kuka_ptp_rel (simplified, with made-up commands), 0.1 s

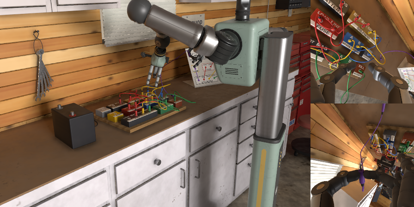R joints 107 114 -107 125 -33 22 -51, 475 -382 276, 69 59 -43, -72 50 -47, 6, tips 0 -14 129, 23 78 145, 0 10 129, -23 77 145. L joints 120 28 -113 124 -48 -9 -66, 511 -8 244, 40 -38 -84, 21 -85 49, 25, tips 0 22 145, 23 -103 129, 0 -21 147, -23 -102 129. Torso joints 833. Base. Camera -320 1440 658, 47 -82 -33, -87 -49 -2

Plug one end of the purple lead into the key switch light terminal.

R: PTP_REL {A1 -0.86, A2 -0.29, A3 -1.71, A4 0.16, A5 0.72, A6 1.31, A7 -2.59}
R: GRIP(0.0)
L: PTP_REL {A1 -0.04, A2 -2.02, A3 0.71, A4 0.70, A5 0.80, A6 -2.30, A7 -0.63}
L: GRIP(24.3)
